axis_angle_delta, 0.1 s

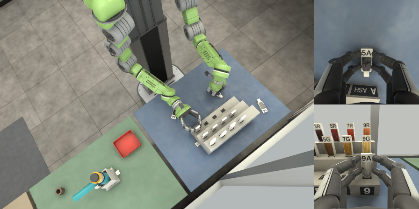R 541 -130 83, 100 1 1, 1 -100 1, 25, tips 19 -20 146, 18 21 146, -18 21 146, -18 -20 146. L 426 112 14, 0 0 -100, -11 99 0, 22, tips 19 19 146, 18 -19 146, -18 -19 146, -18 19 146. Base. Camera 743 -358 1257, -35 11 -93, 59 80 -13

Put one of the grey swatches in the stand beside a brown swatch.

right position: 0.1 0.0 -0.4; gripper: 2.7; thumb: 0.0 -0.1 0.0; index: 0.0 0.2 0.0; middle: 0.0 0.1 0.0; ring: 0.0 -0.2 0.0
left position: -0.1 0.1 -0.3; rotation: 0.52 0.85 -0.11 0.2; gripper: 0.7; thumb: 0.0 -1.7 -0.7; index: 0.0 2.5 -1.0; middle: 0.0 2.4 -1.0; ring: 0.0 -2.4 -1.0
base: 0.0 0.0 0.0
